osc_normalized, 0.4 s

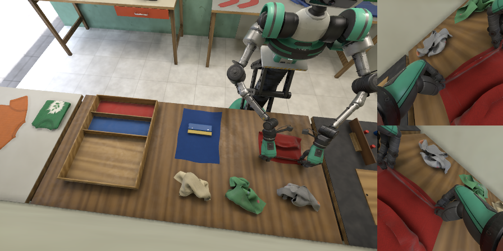R 611 -97 18, 0 10 -100, 99 14 2, 0, tips 16 37 125, 21 51 126, 5 51 126, -13 47 122, -28 49 109. L 621 91 20, 2 -10 -100, -99 13 -3, 0, tips 15 -39 125, 21 -51 126, 4 -48 125, -12 -47 122, -27 -49 110. Base. Camera 976 -518 962, -47 -5 -88, -12 99 1

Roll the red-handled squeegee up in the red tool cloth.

[-0.064, -0.002, 0.167, 0.009, -0.067, -0.012, 1.00, 0.000, 0.000, 0.000, 0.000, 0.000, 0.000, 0.000, 0.000, 0.000, 0.000, 0.000, 0.000, 0.000, 0.000, 0.000, -0.057, 0.008, 0.174, -0.010, -0.072, 0.009, 1.00, 0.000, 0.000, 0.000, 0.000, 0.000, 0.000, 0.000, 0.000, 0.000, 0.000, 0.000, 0.000, 0.000, 0.000, 0.000, 0.000, 0.000, 0.000]
